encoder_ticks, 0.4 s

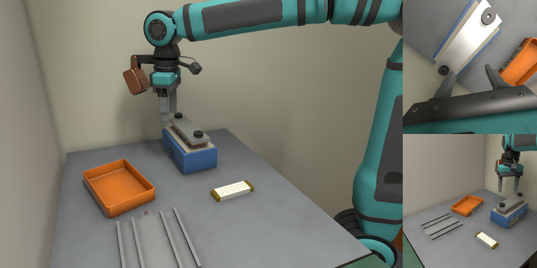R joints 9 -3 103 0 80 -6, 617 -89 140, 0 0 -100, 5 100 0, 68. Camera 436 609 402, 12 -90 -42, -99 -13 0
2152,2013,3220,2048,2958,1978,68

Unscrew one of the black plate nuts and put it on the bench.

2136,1981,3236,2049,2975,2496,44
